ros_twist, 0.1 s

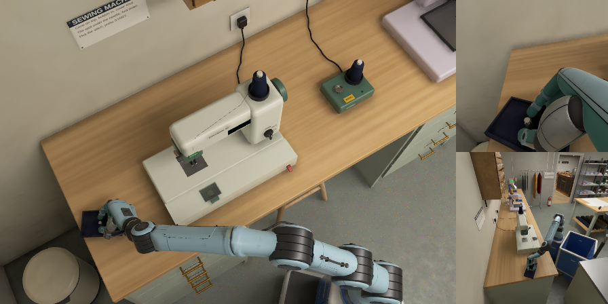R 199 948 921, -28 61 -74, 91 42 0, 13, tips 18 32 148, 18 74 150, 8 53 76, -12 50 68, -26 50 62. Camera -78 388 2432, 38 13 -92, 26 -97 -3

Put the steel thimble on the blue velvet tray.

twist: {linear: {x: 0.010, y: -0.028, z: 0.092}, angular: {x: 0.00, y: 0.00, z: 0.00}}
gripper: {position: 0.034}
thumb: {thumb_x: -0.003, thumb_y: -0.061, thumb_z: 0.000}
index: {index_x: -0.006, index_y: 0.028, index_z: -0.002}
middle: {middle_x: 0.000, middle_y: 0.000, middle_z: -0.012}
ring: {ring_x: 0.001, ring_y: 0.001, ring_z: -0.010}
little: {little_x: -0.001, little_y: -0.010, little_z: 0.007}
